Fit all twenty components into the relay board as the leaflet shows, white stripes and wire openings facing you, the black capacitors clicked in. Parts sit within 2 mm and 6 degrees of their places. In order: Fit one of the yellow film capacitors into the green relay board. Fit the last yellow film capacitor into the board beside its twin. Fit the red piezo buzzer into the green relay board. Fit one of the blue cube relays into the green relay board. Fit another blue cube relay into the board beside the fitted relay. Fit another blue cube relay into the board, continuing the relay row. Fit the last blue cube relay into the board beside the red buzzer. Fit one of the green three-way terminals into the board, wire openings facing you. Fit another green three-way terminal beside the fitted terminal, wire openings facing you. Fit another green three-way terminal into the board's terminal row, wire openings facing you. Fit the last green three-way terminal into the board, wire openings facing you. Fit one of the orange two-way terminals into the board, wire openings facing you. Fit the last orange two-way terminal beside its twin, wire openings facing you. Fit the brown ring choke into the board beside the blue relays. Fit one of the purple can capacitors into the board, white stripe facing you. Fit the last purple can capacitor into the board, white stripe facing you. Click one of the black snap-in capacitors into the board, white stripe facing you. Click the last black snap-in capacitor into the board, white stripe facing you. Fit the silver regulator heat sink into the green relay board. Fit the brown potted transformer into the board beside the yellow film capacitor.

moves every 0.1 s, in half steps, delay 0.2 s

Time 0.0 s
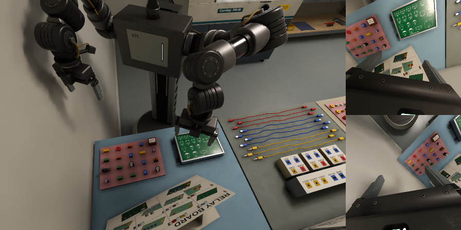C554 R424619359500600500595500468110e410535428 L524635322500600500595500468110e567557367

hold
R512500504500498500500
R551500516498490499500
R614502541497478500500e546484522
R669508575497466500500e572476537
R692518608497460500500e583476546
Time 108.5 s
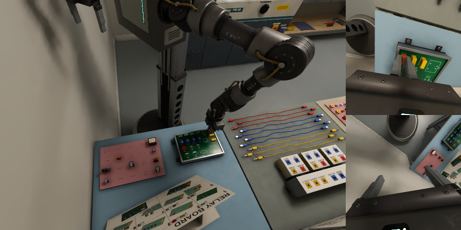C554 R428579405500600500588500452110e420483470 L559694367500600500523500403012e582567349

hold
hold
hold
L500502500500500500504
hold
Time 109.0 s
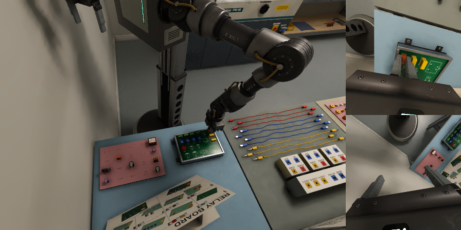C554 R428579405500600500588500452110e420483470 L559694367500600500523500403012e582567349

hold
hold
L499492502
L496478499
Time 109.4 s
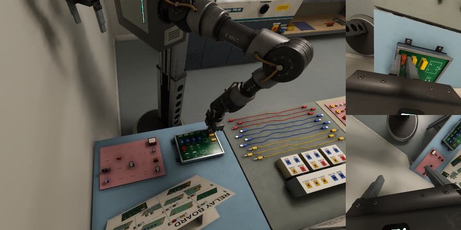C554 R428579405500600500588500452110e420483470 L559694367500600500523500403016e582567348

L485462496
L469452491
L446458485500500500506
L425478476
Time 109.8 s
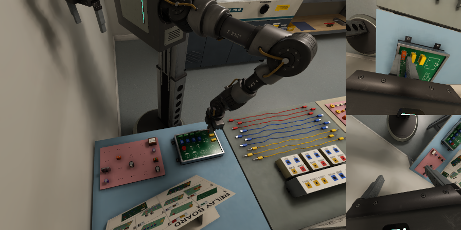C554 R428579405500600500588500452110e420483470 L556688366500600500523500403016e585562351

L409494468
L398500466
L397500464
L394500465
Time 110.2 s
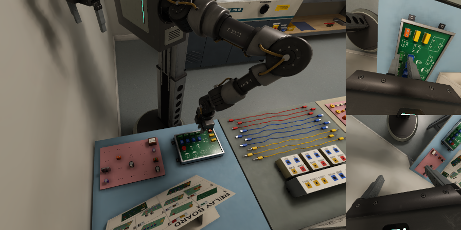C554 R428579405500600500588500452110e420483470 L542685361500600500523500403022e582565348

L394500468
L394500468
L393500466
L395500466
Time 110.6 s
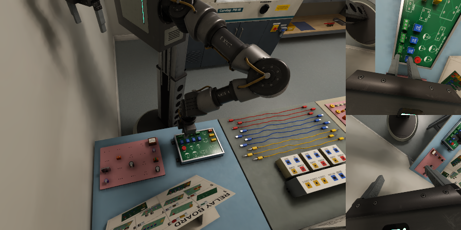C554 R428579405500600500588500452110e420483470 L520685354500600500523500403022e570577339

L395500466
L395500466e404530465
L395500466500500500500e403522469
L394500468e402518474
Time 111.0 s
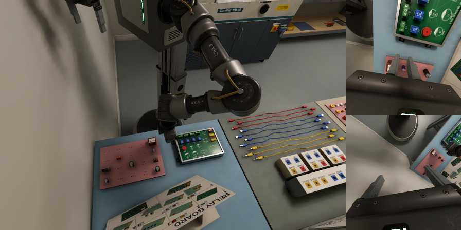C554 R428579405500600500588500452110e420483470 L496685346500600500523500403022e548588329

L394500468
L395500466
L394500465
L395500466
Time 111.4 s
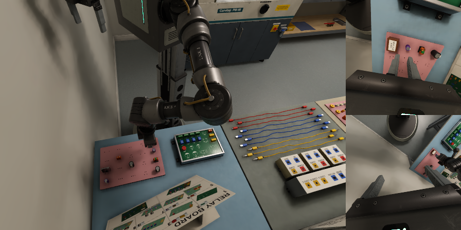C554 R428579405500600500588500452110e420483470 L477685340500600500523500403022e533591325

L399502468
L406506469
L419514474
L433524479e432512511
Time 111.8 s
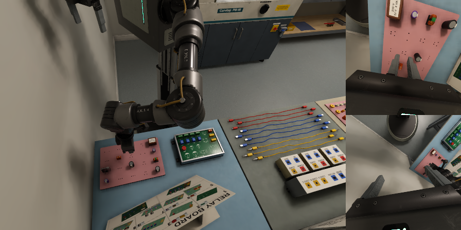C554 R428579405500600500588500452110e420483470 L454686333500600500523500403022e509594324

L452528484e450510510
L470522490
L484512495
L494506498
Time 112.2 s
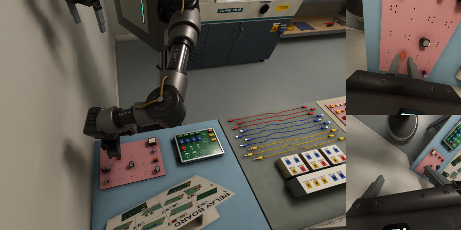C554 R428579405500600500588500452110e420483470 L444690329500600500523500403022e499596326

hold
hold
hold
L499512502
L499524502
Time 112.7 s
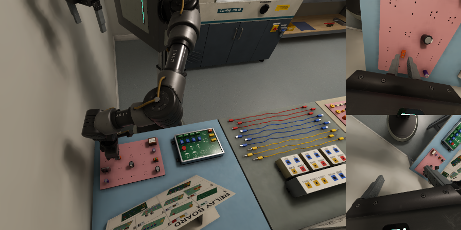C554 R428579405500600500588500452110e420483470 L442691329500600500523500403022e497597327

L502534501
L501536498
L502528501
L500516500500500500487
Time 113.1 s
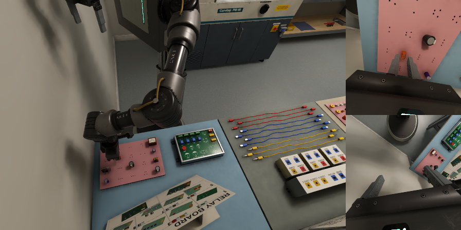C554 R428579405500600500588500452110e420483470 L442695329500600500523500403022e496599328

hold
hold
L499500502
L500498500
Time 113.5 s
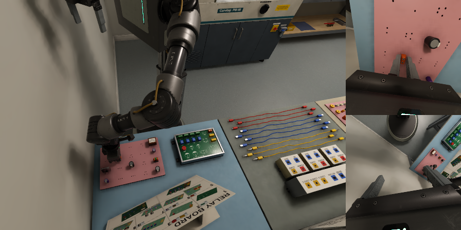C554 R428579405500600500588500452110e420483470 L442699329500600500523500403012e496602329

L500486500
L502468501
L509444504500508500500
L522428507500518500500
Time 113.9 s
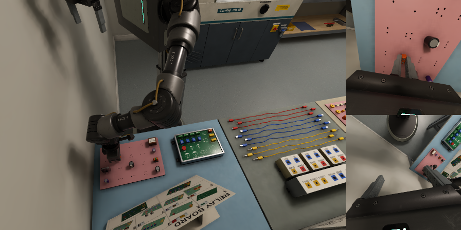C554 R428579405500600500588500452110e420483470 L442698329500600500523500403012e496601328

L545438514500536500500
L568460523500554500500e563464483
L591484532501574498500
L605494534501588498500
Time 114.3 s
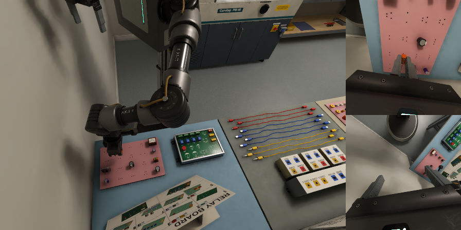C554 R428579405500600500588500452110e420483470 L451685332500600499500499400012e506593324

L612500537501594498500
L614500538502594501500
L615500540502594501500
L615500540500596500500
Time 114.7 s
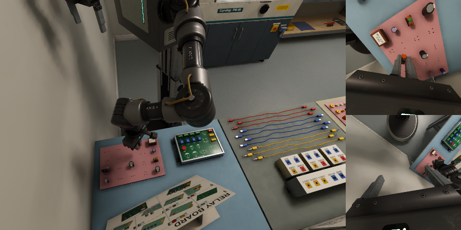C554 R428579405500600500588500452110e420483470 L470684338500600500447500415012e520590323

L612500537500596500500
L614500538501594498500
L614500538501596498500
L612500537500596500500
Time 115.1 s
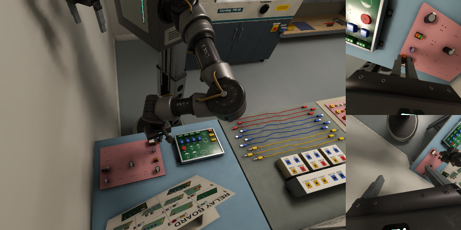C554 R428579405500600500588500452110e420483470 L493684346500600500406500466012e541587326

L614500538500594500500
L614500538500594500500
L613500540502596501500
L611500539502596501500
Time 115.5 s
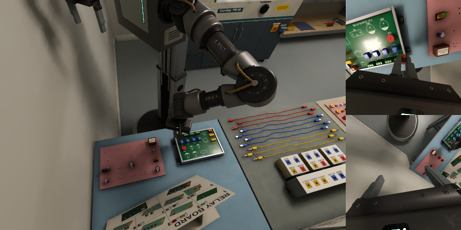C554 R428579405500600500588500452110e420483470 L519684354500600500408500539012e567579337

L605498534500590500500
Re502500501 L597500531499582502500e559448555
L579506527500570500500
L562514521502556501500
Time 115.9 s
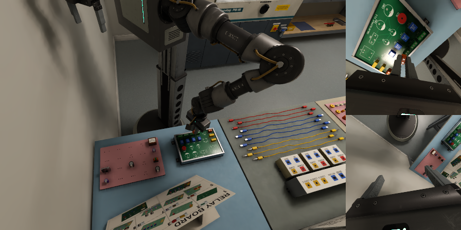C554 R428579405500600500588500452110e420483470 L539684361501600500443500582012e578570345

L544526515500538500500
L527534508500524500500
L510530503500512500500
L504520501
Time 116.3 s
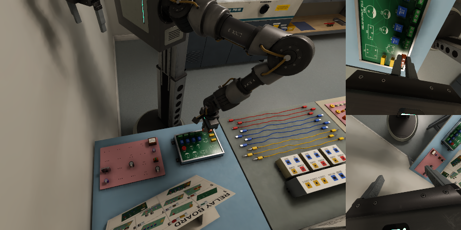C554 R428579405500600500588500452110e420483470 L550688365500600500474500596012e584565350

L499510502
hold
hold
hold
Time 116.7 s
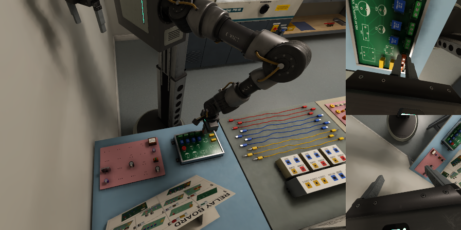C554 R428579405500600500588500452110e420483470 L551692365500600500477500597012e582568348

hold
L500502500
L500506500
L500510500
L499512502
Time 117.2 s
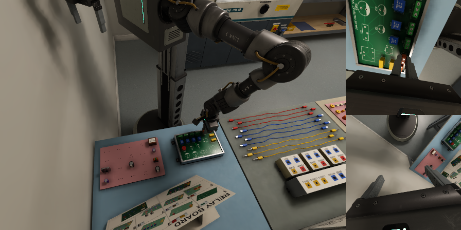C554 R428579405500600500588500452110e420483470 L551693365500600500477500597012e582568348

L499508502
hold
hold
L500502500500500500510
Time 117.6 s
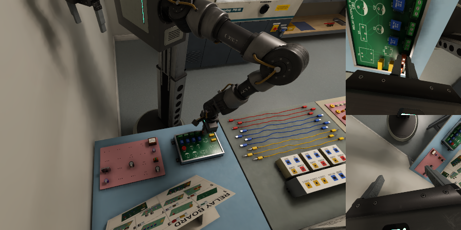C554 R428579405500600500588500452110e420483470 L551694365500600500477500597012e581570347

L500502500500500500504
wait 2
L500492500
L500476500
L494462498
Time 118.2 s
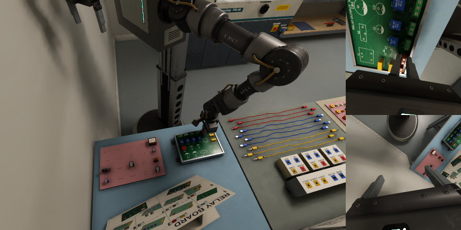C554 R428579405500600500588500452110e420483470 L551694365500600500477500597016e581569347

L486452495
L471460485500500500505
L452478471
L431494458
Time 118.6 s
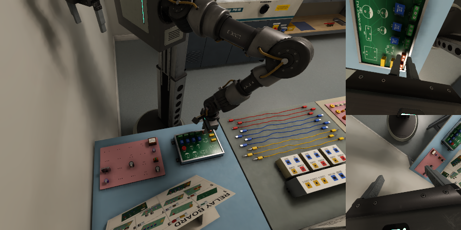C554 R428579405500600500588500452110e420483470 L550688364500600500477500597016e584565350

L414500448
L406500442
L402500441
L401500442
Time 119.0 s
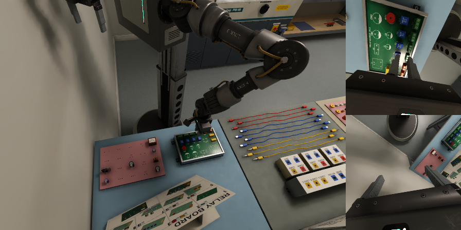C554 R428579405500600500588500452110e420483470 L538685357500600500477500597021e580569346

L401500442
L399500441
L400500440e415530456
L405502443
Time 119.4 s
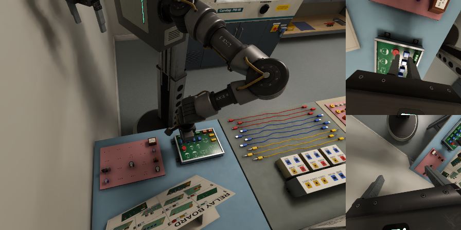C554 R428579405500600500588500452110e420483470 L518685345500600500477500597021e567578336

L413506446
L425516456
L438526466
L456528475
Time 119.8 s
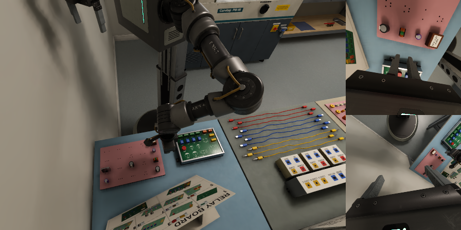C554 R428579405500600500588500452110e420483470 L498686333500600501477500597021e550584329

L472522484
L486512492
L494504498
L498502499
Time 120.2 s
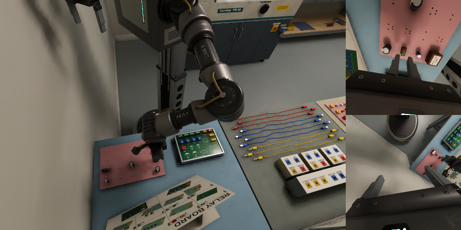C554 R428579405500600500588500452110e420483470 L488691327500600501477500597021e540588326

hold
hold
hold
L500510500
L502524501
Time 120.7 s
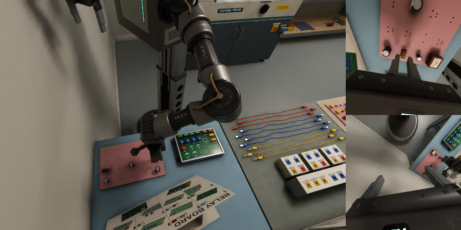C554 R428579405500600500588500452110e420483470 L487691327500600500477500597021e539589326

L500534503
L499534502
L500526500
L500516500500500500488
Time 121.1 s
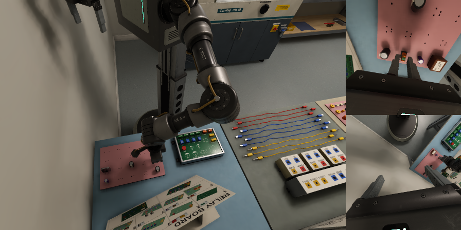C554 R428579405500600500588500452110e420483470 L488696327500600500477500597021e538591326

hold
L499502502
hold
L500496500
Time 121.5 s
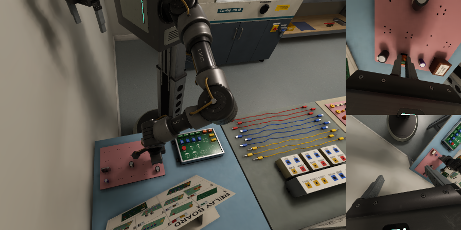C554 R428579405500600500588500452110e420483470 L488699327500600500477500597012e537593327

L500484500500500500497
L500468500500498500500
L505446504500490500500
L515434506500480500500
L530444513500460500500
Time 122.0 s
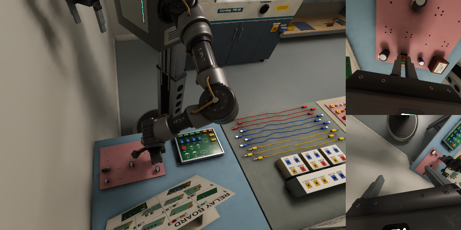C554 R428579405500600500588500452110e420483470 L487696327500600500476500597011e538592326

L546466519500438500500
L561486526500418500500
L570496530500402500500
L574502531500396500500
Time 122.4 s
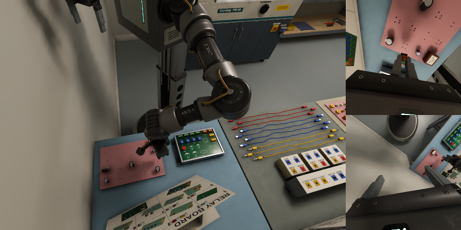C554 R428579405500600500588500452110e420483470 L493686330500600500452500588011e546586328

L576500532500392500500
L576498532500394500500
L575500534501394498500
L573500533501394498500
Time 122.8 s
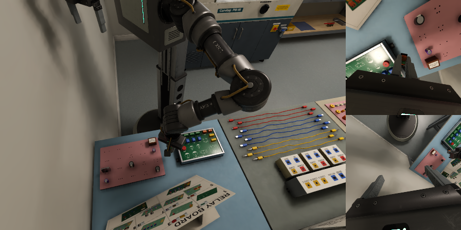C554 R428579405500600500588500452110e420483470 L510685336500600500403500526011e562581334

L574500531500392500500
L576500532500394500500
L577500533500394500500
L575498534500394500500
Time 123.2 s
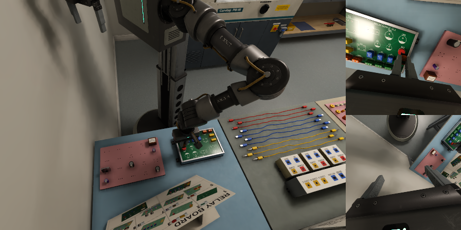C554 R428579405500600500588500452110e420483470 L523685342500600500407500462011e570576339

Re502500501 L573498533500396500500e542464537
L570500530500402500500
L562500527500408500500
L555504524500424500500
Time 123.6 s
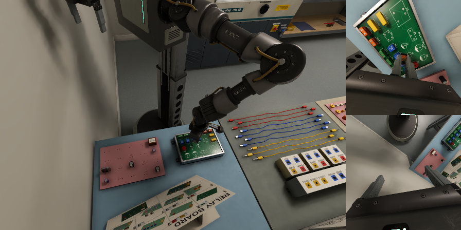C554 R428579405500600500588500452110e420483470 L538685348501600500457500410011e579568345

L541510519500440500500
L528522513500460500500
L517530508500476500500
L508526503500490500500
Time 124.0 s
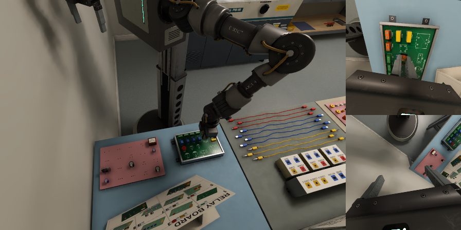C554 R428579405500600500588500452110e420483470 L550686353500600500511500401011e583563350

L502516501500496500500
L500508500
hold
hold
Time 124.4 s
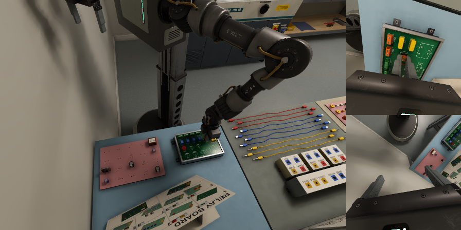C554 R428579405500600500588500452110e420483470 L552692354500600500523500403011e582566348

hold
hold
L498504499
L498508499
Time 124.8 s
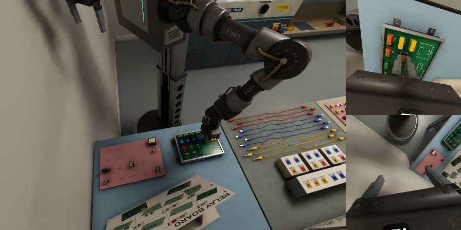C554 R428579405500600500588500452110e420483470 L552692354500600500523500403011e582566348

L499512502
L502512501
L500508500
hold
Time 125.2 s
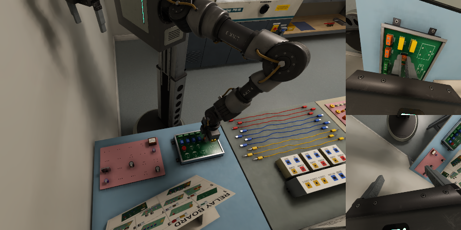C554 R428579405500600500588500452110e420483470 L552694354500600500523500403011e581568347

hold
hold
L500504500500500500505
hold
hold
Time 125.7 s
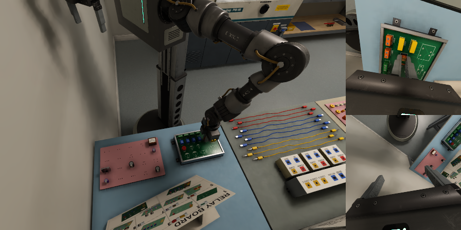C554 R428579405500600500588500452110e420483470 L552694354500600500523500403011e581568347

hold
L499490502
L499476502
L499466502
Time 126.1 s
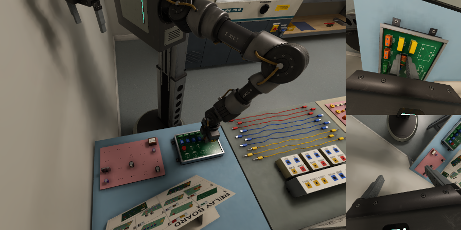C554 R428579405500600500588500452110e420483470 L552695354500600500523500403016e580568347

L500466500
L494474498500500500509
L488486493
L468496486
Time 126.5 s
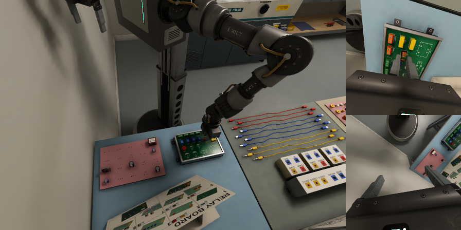C554 R428579405500600500588500452110e420483470 L552688354500600500523500403016e583563350

L450500477500500503500
L429502469
L415500460
L401500455
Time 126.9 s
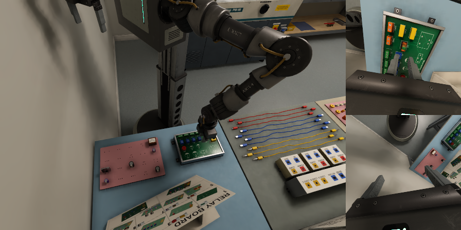C554 R428579405500600500588500452110e420483470 L544687351499600500523500403025e582565348

L399500454499500502500
L397500454
L397500454
L397500454499500502500
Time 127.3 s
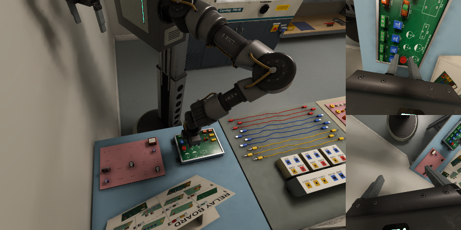C554 R428579405500600500588500452110e420483470 L525687342498600500523500403025e573574341

L398500456e423532459
L398498456499500502500e419524461
L395498453
L399500454499500502500
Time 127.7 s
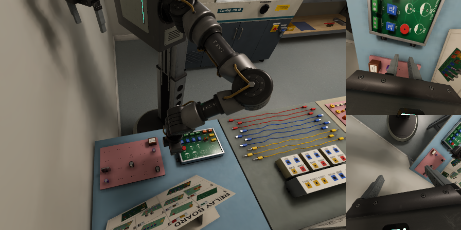C554 R428579405500600500588500452110e420483470 L501687331497600499523500403025e554584330

L398500456
L399500454500500503500
L398500456
L398498456499500502500
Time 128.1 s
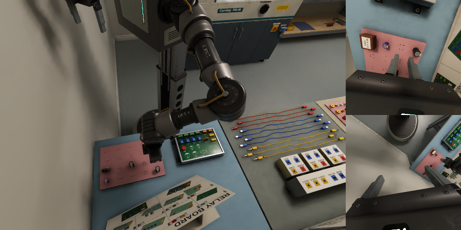C554 R428579405500600500588500452110e420483470 L481687322496600499523500403025e537588325

L398498456e403508489
L398498453499500502500e404504495
L398500453499500502500e397504500
L404500458499500502500
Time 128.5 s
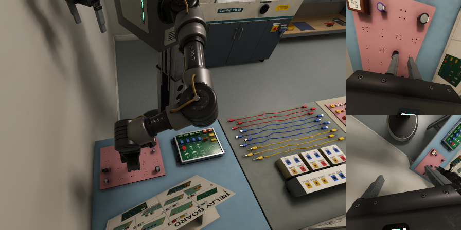C554 R428579405500600500588500452110e420483470 L460687313495600499523500403025e517591323

L409502458
L421506465499500502500
L435514471
L454518478
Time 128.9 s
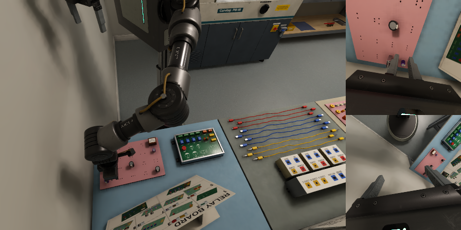C554 R428579405500600500588500452110e420483470 L441688305494600499523501403025e496592326

L471514485
L486508492
L494504498499498502500
hold
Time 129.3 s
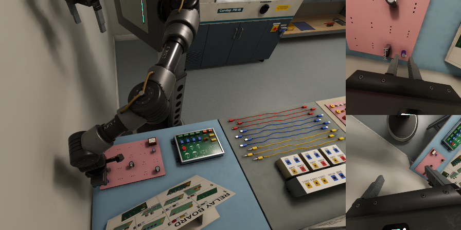C554 R428579405500600500588500452110e420483470 L434691302494600499523501403025e487594328

L500500500499500502500
hold
L500500500
hold
